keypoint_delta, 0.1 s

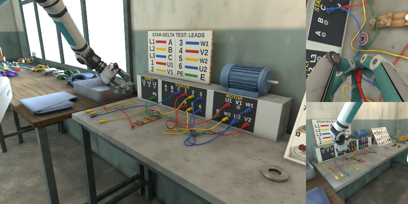R -122 272 1067, 76 65 8, -65 73 21, 8, tips 0 -9 141, 9 -3 145, 8 10 143, -9 10 144, -10 -4 145. Camera 403, 0 31 95, 100 1 0

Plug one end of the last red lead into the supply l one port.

R495523518512463548525462537t500516488i467506472m482483483r519482482l532508474
